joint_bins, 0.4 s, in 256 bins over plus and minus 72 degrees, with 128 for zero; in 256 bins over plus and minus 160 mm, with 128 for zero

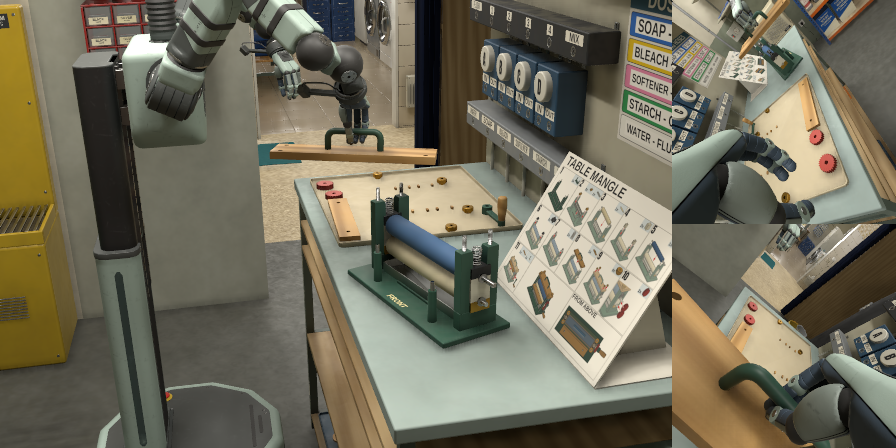R joints 153 16 -39 104 -60 -41 -67, 428 -312 1146, 0 1 -100, 37 93 1, 0, tips 13 37 102, 18 42 105, 4 40 102, -10 38 101. L joints 158 14 -49 125 -53 -33 -87, 354 316 1109, 4 1 -100, -43 90 -1, 30, tips 13 -18 104, 20 -60 105, 6 -61 105, -8 -34 56. Torso joints 817. Base. Camera 168 -1890 1605, 13 92 -38, 99 -15 -3

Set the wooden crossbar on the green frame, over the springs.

127 130 128 126 129 129 130 0 128 128 128 128 128 128 128 128 128 128 128 128 128 128 128 128 128 128 128 93 128 128 128 128 128 128 128 128 128 128 128 128 128 128 128 128
